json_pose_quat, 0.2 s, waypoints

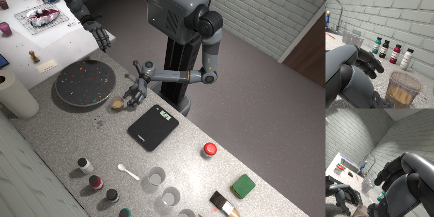R 440 -112 208, 14 69 -71, 15 69 71, 36, tips 16 21 124, 26 73 125, 6 73 124, -15 74 121. L 516 116 47, 90 -16 -41, -32 -89 -34, 54, tips 17 -12 124, 27 -83 125, 6 -82 125, -13 -40 66. Camera 878 575 928, -44 -29 -85, -67 74 9
{"right": {"position": [0.440, -0.112, 0.208], "rotation": [0.037, 0.098, 0.919, 0.380], "gripper": 0.036, "thumb": [0.016, 0.021, 0.124], "index": [0.026, 0.073, 0.125], "middle": [0.006, 0.073, 0.124], "ring": [-0.015, 0.074, 0.121]}, "left": {"position": [0.516, 0.116, 0.047], "rotation": [0.055, -0.808, 0.232, -0.539], "gripper": 0.054, "thumb": [0.017, -0.012, 0.124], "index": [0.027, -0.083, 0.125], "middle": [0.006, -0.082, 0.125], "ring": [-0.013, -0.040, 0.066]}}

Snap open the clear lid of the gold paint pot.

{"right": {"thumb": [0.017, 0.021, 0.123], "index": [0.026, 0.072, 0.125], "ring": [-0.015, 0.073, 0.121]}, "left": {"position": [0.515, 0.118, 0.051], "rotation": [0.033, -0.803, 0.249, -0.540], "gripper": 0.084, "thumb": [0.017, 0.004, 0.124], "index": [0.028, -0.098, 0.125], "middle": [0.006, -0.098, 0.125], "ring": [-0.014, -0.040, 0.067]}}
